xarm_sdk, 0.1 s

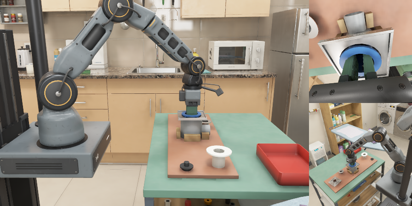R 495 176 98, -1 -1 -100, -2 -100 1, 14. Base. Camera 387 -820 399, -3 97 -25, 100 3 -1
arm.set_servo_cartesian([495.0, 176.5, 97.8, 179.6, 0.4, -1.3])
arm.set_gripper_position(129)
base.move(0.0, 0.0, 0.0)

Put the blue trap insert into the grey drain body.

arm.set_servo_cartesian([495.1, 175.6, 90.7, 179.6, 0.4, -1.3])
arm.set_gripper_position(154)
base.move(0.2, 0.0, 0.0)
